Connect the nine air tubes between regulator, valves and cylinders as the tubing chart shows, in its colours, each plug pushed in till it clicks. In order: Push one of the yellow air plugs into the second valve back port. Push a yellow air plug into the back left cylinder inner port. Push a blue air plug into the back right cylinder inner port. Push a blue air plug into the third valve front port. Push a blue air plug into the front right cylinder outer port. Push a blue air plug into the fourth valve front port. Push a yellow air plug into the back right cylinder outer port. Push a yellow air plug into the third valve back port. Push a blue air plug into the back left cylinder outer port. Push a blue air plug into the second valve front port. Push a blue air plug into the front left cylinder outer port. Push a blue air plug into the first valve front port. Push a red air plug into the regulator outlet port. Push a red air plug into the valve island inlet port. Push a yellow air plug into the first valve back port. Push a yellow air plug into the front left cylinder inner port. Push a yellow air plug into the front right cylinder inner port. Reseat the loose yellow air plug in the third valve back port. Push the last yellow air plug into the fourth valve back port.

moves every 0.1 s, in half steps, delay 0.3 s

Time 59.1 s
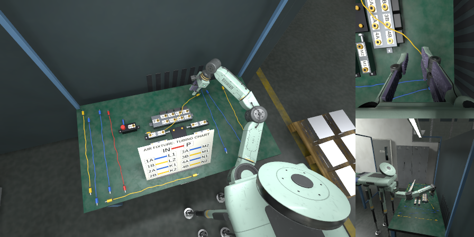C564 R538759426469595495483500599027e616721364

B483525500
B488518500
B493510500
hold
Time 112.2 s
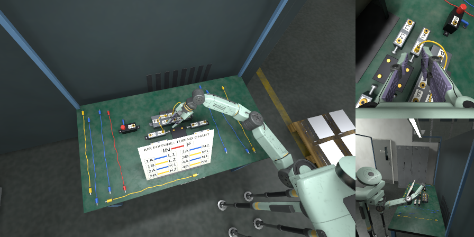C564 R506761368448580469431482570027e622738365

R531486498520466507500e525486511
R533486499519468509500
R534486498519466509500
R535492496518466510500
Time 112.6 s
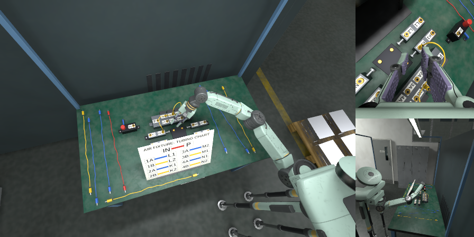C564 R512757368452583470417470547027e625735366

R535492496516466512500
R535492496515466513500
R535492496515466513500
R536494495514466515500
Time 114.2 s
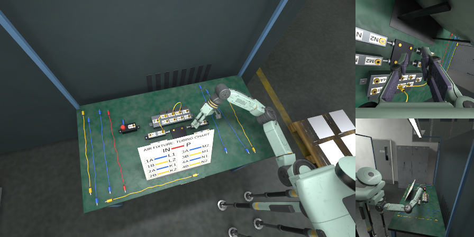C564 R542753364455576454441435452027e649747378

R540506490502462513500e509514502
R543508490504462511500
R543508490502462510500
R542508489502462510500
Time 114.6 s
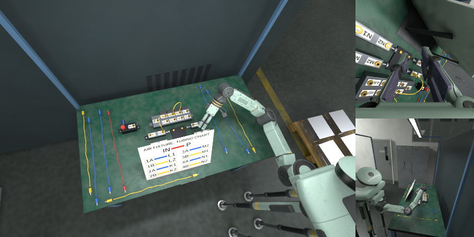C564 R552754362462573443466432435027e653754379

R540510490502462510500e510504501
R542510489501460511500e519488503
R542510489501462511500e519474506
R540512487502462510500e521482503
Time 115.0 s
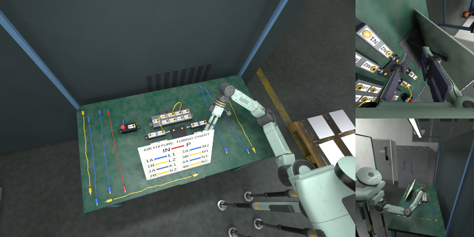C564 R561755360473571435491431428027e654756379

R540514487504462511500e516484503
R539512489502462513500e516484503
R539514486501462511500e516486503
R537514487501462511500e509496502
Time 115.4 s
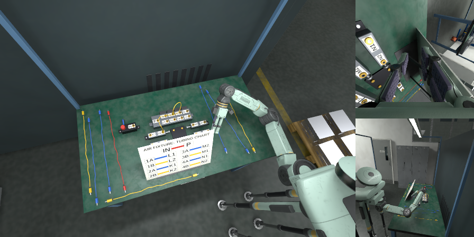C564 R570758357486570430517432428027e659752380

R537518485502462513500e511498502
R536518486501464514500
R536518483499462513500
R533520484498462514500
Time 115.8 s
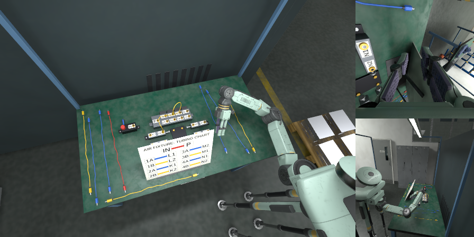C564 R577760355497571429539436434027e661751380

R533522484498462514500
R532522485497464513500
R529526482495464515500
R526528483495462515500
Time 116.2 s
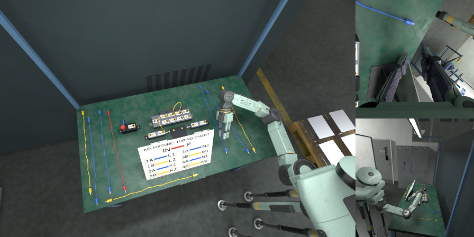C564 R585764351509571430562441448027e662755380

R524528481495462515500
R521528482493464515500
R517530480491464513500
R511532481489464512500
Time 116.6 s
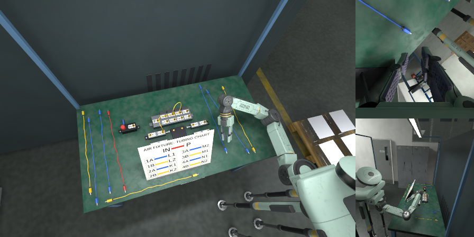C564 R591770348521570432581448471027e663757380

R507530482491466511500
R505520488493478508500
hold
R500500500
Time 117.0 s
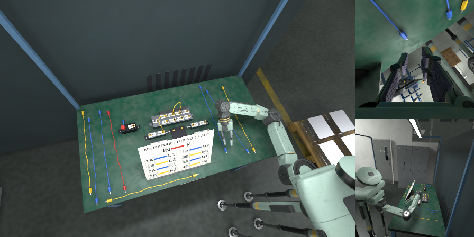C564 R594776344530569434589455493027e663757380

hold
hold
hold
hold
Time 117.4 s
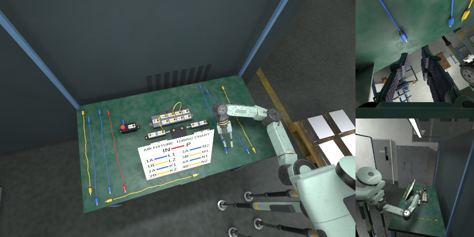C564 R595778342534568435591458503027e662757380

R500498500
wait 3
R498514493496484505500e494478500
R498526485491472508500e482474503
R498526485491472508500e477484502
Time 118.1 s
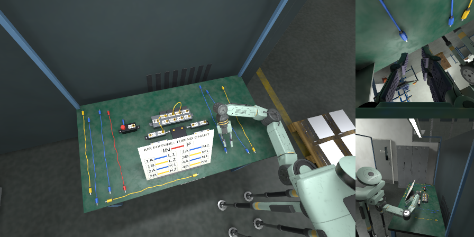C564 R595778342534568435591458503027e662757380

R496520489492478506500e479494497
hold
R498504499499496502500
hold
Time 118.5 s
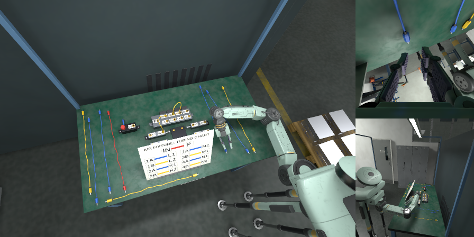C564 R594782340542566438590463521027e659753380

hold
R500526500501500498500e502482501
R502548501503498497500e500474500
R502548501e497476503
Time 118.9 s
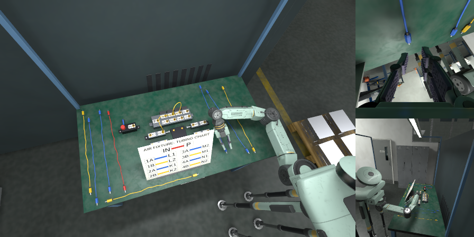C564 R594783339543566438590464524027e657753379

R500534500e500488500
R500524500e500498500
R502518501e497502500
R500512500
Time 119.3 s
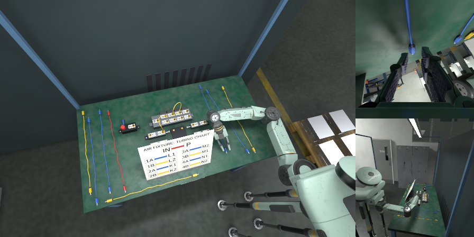C564 R594792339545566439589462525027e657749379

R502510501501500498473
hold
hold
hold
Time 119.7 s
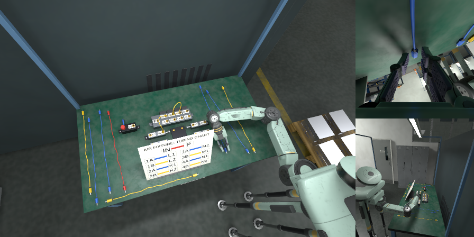C564 R594793339544566439589463525026e657749379

hold
hold
hold
hold
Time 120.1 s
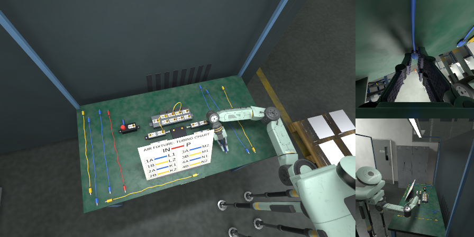C564 R594794340544566439589463525012e657749379

hold
hold
R504494501
R504482501
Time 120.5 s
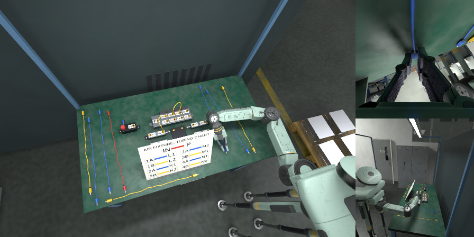C564 R594794339545566439589462525012e657749379

R503460500
R500444500e501468498
R498424499e503456497
R500410500502498501500e501452496
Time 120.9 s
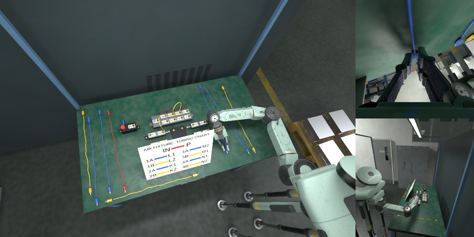C564 R595790340545566439589462525012e657748379

R509422505508490509500e511440494
R521444510513482519500e526426491
R522456517517478526500e535432490
R517458523519478527500e533450492
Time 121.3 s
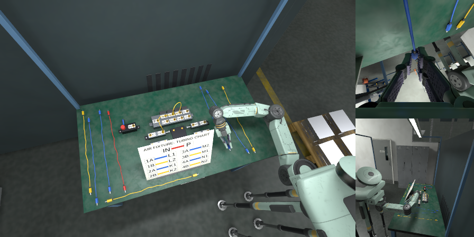C564 R595774340544569442590464526012e658737379

R508464528517480526500e527468494
R498464533517480526500
R493468536519480527500
R486472538520480528500e523464488
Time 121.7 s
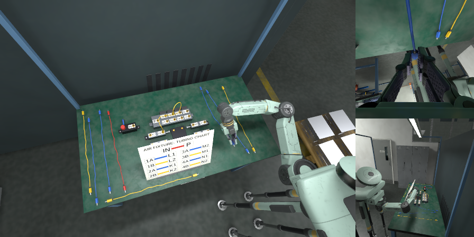C564 R598765344538583458590477536012e665726377

R478478537519482530500e524454484
R473480537519482530500e523466488
R469486539519482530500e520488496
R465490541519482530500
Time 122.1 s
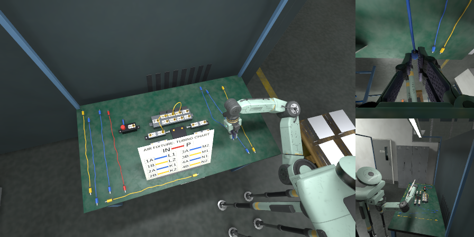C564 R596759352524594475588490546012e669719375

R462492538519484530500
R457496540521484531500
R453500539521484531500e513510503
R452502537522484530500e513510503
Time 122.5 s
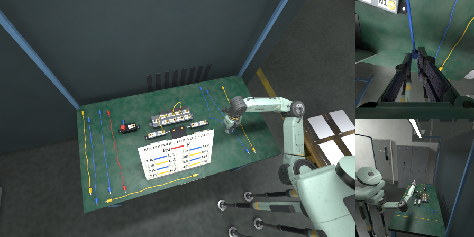C564 R590757359508599488583500556012e672718374

R449504538522484530500e506524508
R444508536522484530500e504534511
R441512534523484528500e501536511
R441516531525484527500e501530508
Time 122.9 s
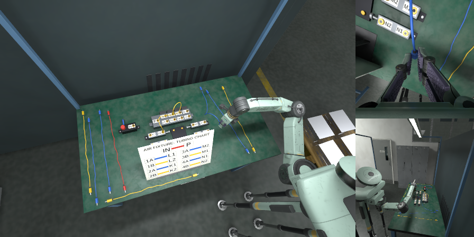C564 R580757367488599503575507566012e674720375

R438518528525484527500e501530508
R437522527525484527500e501530508
R435528520525482527500e501534508
R436532513526482525500e496534507
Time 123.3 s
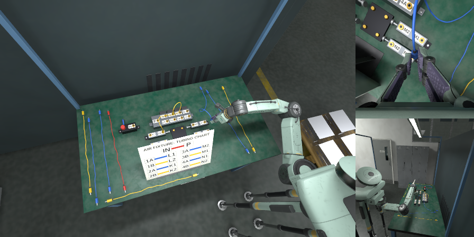C564 R566760375466592518564509577012e673728377

R437538506526482525500e493540508
R442540497523482525500e496542507
R454538489518486521500
R471528485515490516500
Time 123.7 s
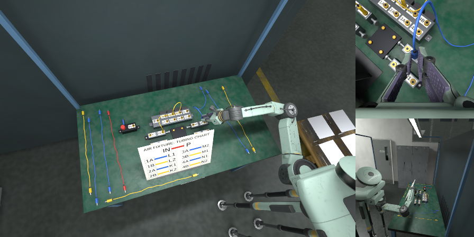C564 R553766379447580528552504585012e672735379

R486516488508494509500
hold
hold
R500502500
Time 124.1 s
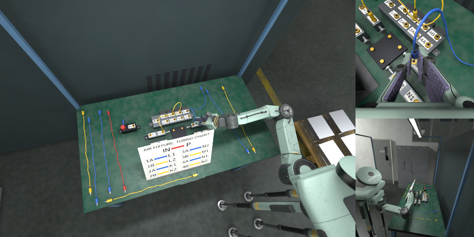C564 R546771376436570532545500589012e672741380

hold
hold
hold
R500502500
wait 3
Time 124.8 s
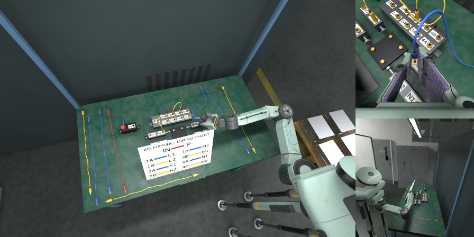C564 R546772376436570531545501590012e672741380

R499520502
R497538500
R497540500
R500528500
R500520500
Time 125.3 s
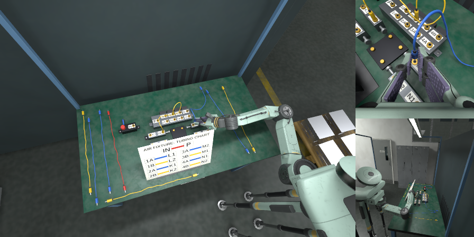C564 R546775377436570531545501590012e672743380

R500518500
R500516500
R500518500500500500500
R500516500
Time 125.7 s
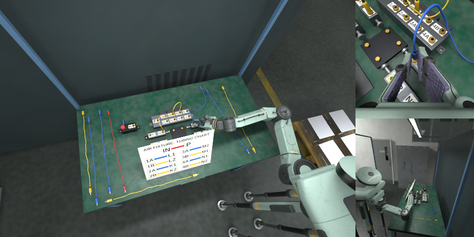C564 R545780377436570532544501590012e672746380

hold
R499510502
hold
hold
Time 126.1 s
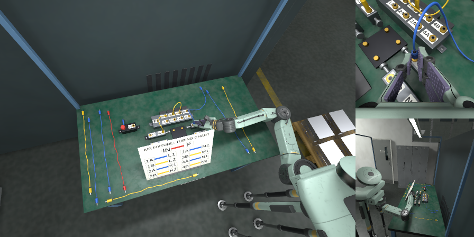C564 R545782376435569532545500590012e672747380

R500514500
R500520500
R500526500
R499530502
R499526502
hold
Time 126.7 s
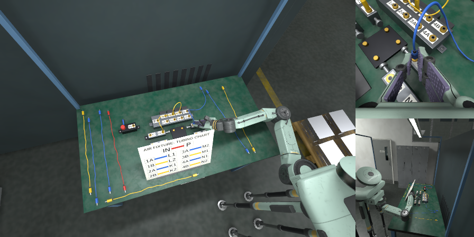C564 R546782376434568532544500590012e673748380

hold
R500516500
R500508500
R500502500
R500498500
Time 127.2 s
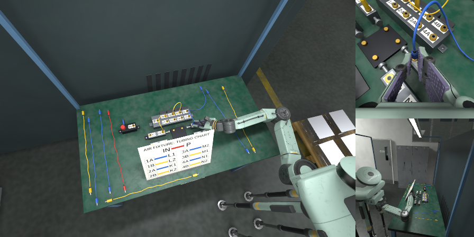C564 R545783376434568532544500590012e673749380

hold
hold
hold
hold
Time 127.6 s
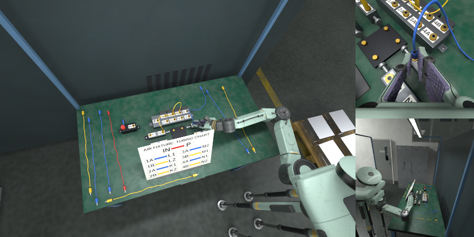C564 R545783377435569532544501590012e672748380

R502498501500500500512
hold
hold
hold
hold
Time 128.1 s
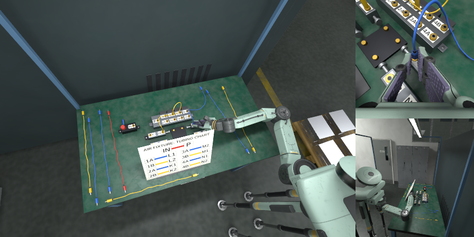C564 R545783377435570532544501590015e672748380

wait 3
R508490494
R519476490500500500503
R532456485
R536442483498502499500
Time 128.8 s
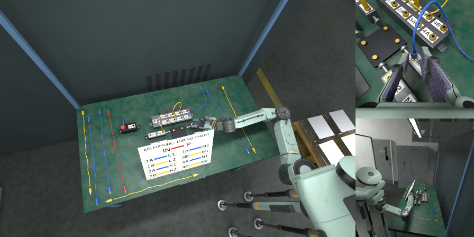C564 R546783377436570532544501590024e673747380

R523440491489510498500
R509450505477520496500e487466497
R501456514470526495500e474466496
R500458518470526495500
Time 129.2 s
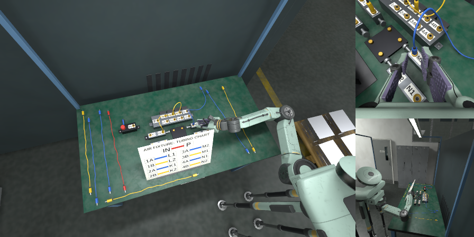C564 R552773374436570532546501589027e677742380

R501458520469526497500
R503462524470528498500
R505462528469528499500
R505462531470526501500
